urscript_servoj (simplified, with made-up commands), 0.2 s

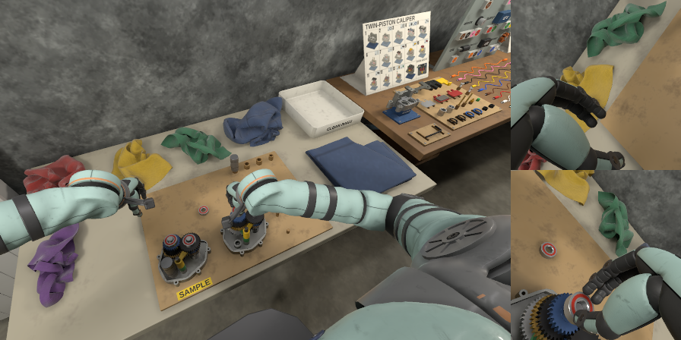R joints 22 43 -42 122 45 -99 89, 409 -181 132, 0 0 -100, 100 -2 0, 16, tips 13 26 104, 20 55 105, 6 54 105. L joints 74 36 -86 92 59 -66 92, 520 36 160, 0 0 -100, -96 27 0, 38, tips 12 -14 104, 20 -64 105, 5 -64 105. Torso joints 360. Base. Camera 77 -40 688, 57 -33 -75, -49 -87 1
right: servoj([0.3861, 0.7530, -0.7261, 2.1306, 0.7911, -1.7289, 1.5602])
right: rq_move(204)
right: set_thumb([0.013, 0.026, 0.104])
right: set_index([0.020, 0.055, 0.105])
right: set_middle([0.006, 0.054, 0.105])
left: servoj([1.2854, 0.6253, -1.4955, 1.6108, 1.0211, -1.1563, 1.6012])
left: rq_move(134)
left: set_thumb([0.012, -0.014, 0.104])
left: set_index([0.020, -0.064, 0.105])
left: set_middle([0.005, -0.064, 0.105])
set_torso([0.360])
set_base([0.000, 0.000, 0.0000])

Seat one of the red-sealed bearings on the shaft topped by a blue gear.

right: servoj([0.3811, 0.7504, -0.7336, 2.1171, 0.7729, -1.7077, 1.5526])
right: rq_move(198)
right: set_thumb([0.013, 0.024, 0.104])
left: servoj([1.2855, 0.6249, -1.4955, 1.6099, 1.0213, -1.1559, 1.6006])
left: set_index([0.020, -0.065, 0.105])
set_base([0.000, 0.000, -0.0001])
